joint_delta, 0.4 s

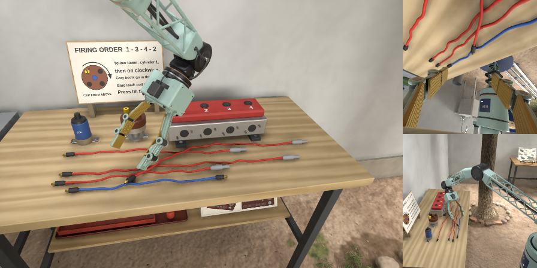R joints 37 66 61 14 97 9, 706 -412 122, -40 59 -70, -78 -62 -8, 111. Torso joints 157. Base. Camera 149 -496 569, 80 -17 -58, -19 -98 3

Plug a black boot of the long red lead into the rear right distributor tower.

R489520487483494535431 B500500500
